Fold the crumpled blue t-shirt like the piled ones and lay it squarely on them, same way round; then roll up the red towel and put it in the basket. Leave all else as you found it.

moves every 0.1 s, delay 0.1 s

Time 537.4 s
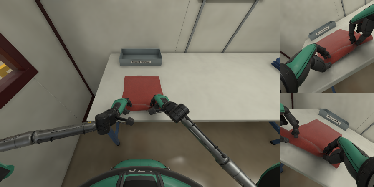C550 R520629333474595517489480597003t516537625i524553626m506556625r490542556l478542551e589600235 L485628327526592528491532406024t515471624i524433626m506431625r490459562l479460557e392572260 E500546

R499492506493501500500i496487495m500490495 L501497500497500500500r500500502
R499493506493500500500 L501497500497500500500r500500502
R500494506494500500500 L501496500497500500500i500499500r500500502l501500501
R501495505494501500500t502525490i497487495 L500497500497500500500
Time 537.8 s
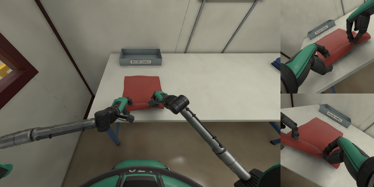C550 R520626335474596507490490599002t515537625i524553626m506556625r490542556l478542551e588600242 L485627327527593524490528404036t515479624i524428625m507427625r490459564l478460559e392571261 E500546

R500496504496501500500 L500498500l500501501
R500497503497500500500 L500498500499500500500
Rm499490495 L500499500499500500500
Ri496487495
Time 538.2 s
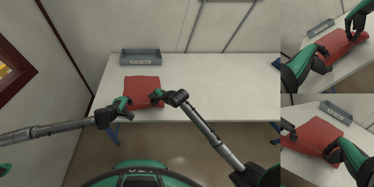C550 R520625336475597501491497600002t515536625i524552626m507555625r490542556l478542551e586599246 L486626327527594521490525404036t515479624i524428625m507427625r490459566l478461560e391570262 E500546

R500499500
hold
Rt503526490
Rm499490495
Ri497486494 Lt500498500i500502500m500502500
L501501500501499500500t500497500i499500500m500501500
L501503500501497500500t500490498i499504499m499504499r500500499l501499498
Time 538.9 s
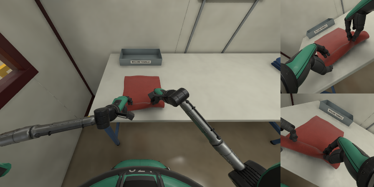C550 R520624336475597501491497600001t514537625i523552626m506555625r490542556l478542551e586599246 L485626327527594521490524403035t515479624i524428625m507428625r490459566l478461560e391570262 E500546

L501504501502496500500t500499500i500500501m499500500r500501500l501500500
Rm499489495 L501505501502497500500t500493499i500504500m500504500r500500499l500500499
L500505501501497500500t500503501i500500501m500500501r500500501l500500501
L501506500501498500500t500497500i500502500m500502500
